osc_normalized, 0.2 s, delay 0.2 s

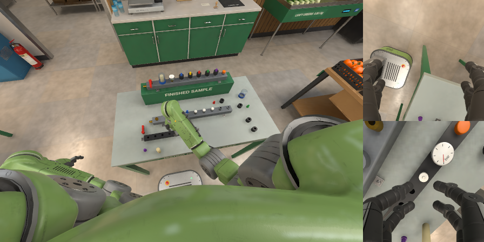R 420 -20 907, 0 -1 -100, -79 -62 0, 31, tips 18 -23 147, 18 24 147, -18 23 147, -18 -23 147. L 248 492 968, 0 0 -100, 94 33 0, 126, tips 18 74 147, 18 -74 147, -18 -74 147, -18 74 147. Base. Head -10 62. Camera 95 -10 1639, 46 -9 -88, -18 -98 0

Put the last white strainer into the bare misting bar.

[0.000, 0.000, 0.000, 0.000, 0.000, 0.000, 0.51, 0.000, 0.000, 0.000, 0.000, 0.000, 0.000, 0.000, 0.000, 0.000, 0.000, 0.000, 0.000, 0.000, 0.000, 0.000, 0.000, 0.000, 0.000, -1.00, 0.000, 0.000, 0.000, 0.000, 0.000, 0.000, 0.000, 0.000, 0.000, 0.000, 0.000, 0.000, 0.000, 0.000, 0.000, 0.000, 0.000]
